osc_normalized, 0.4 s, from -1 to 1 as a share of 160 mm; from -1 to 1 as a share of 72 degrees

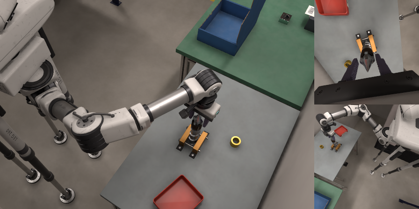R 782 157 1010, -1 0 -100, -98 21 1, 48. Base. Camera 867 -364 1932, -23 47 -85, 90 43 0

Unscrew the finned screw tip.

[0.000, 0.000, 0.000, 0.000, 0.000, 0.002, 0.86, 0.000, 0.000, 0.000]
